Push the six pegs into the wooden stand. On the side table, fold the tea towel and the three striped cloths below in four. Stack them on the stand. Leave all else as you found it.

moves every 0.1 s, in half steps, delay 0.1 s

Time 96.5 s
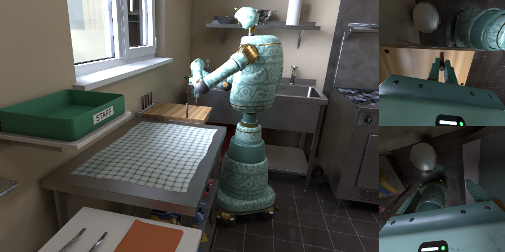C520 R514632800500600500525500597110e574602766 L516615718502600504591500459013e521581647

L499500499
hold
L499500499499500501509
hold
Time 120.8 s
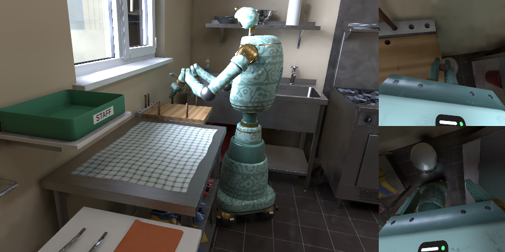C520 R514632799500600500525500597110e574602766 L470620730452582532556500583013e531593652

L500512500499500499500
hold
hold
L500506500
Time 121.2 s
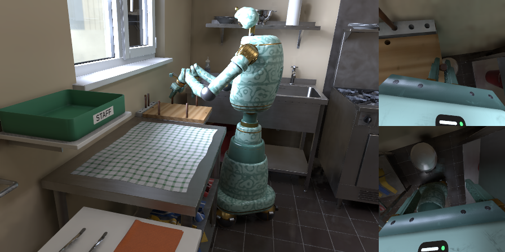C520 R514632799500600500525500597110e574602766 L470620730452582532556501583013e531593652

L500500500
hold
hold
hold
L500500500500500500523
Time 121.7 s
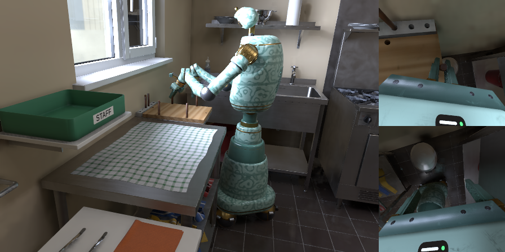C520 R514632800500600500525500597110e574602766 L470620730453582532556501583013e531593652

hold
hold
hold
hold
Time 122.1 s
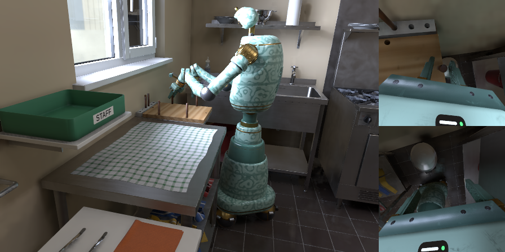C520 R514632800500600500525500597110e574602766 L470620730453582532556501583036e531593652

hold
hold
L513482495
L525464488
